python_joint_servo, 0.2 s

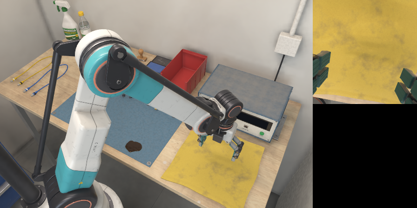R joints 31 26 141 0 90 -31, 485 -273 103, 0 0 -100, 0 -100 0, 120. Torso joints 154. Camera -103 -418 976, 56 40 -73, 53 -85 -6
arm.servo_j([0.543, 0.461, 2.458, 0.004, 1.569, -0.543])
arm.gripper.move(0.120)
torso.move(0.154)

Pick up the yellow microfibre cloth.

arm.servo_j([0.548, 0.521, 2.526, 0.000, 1.570, -0.548])
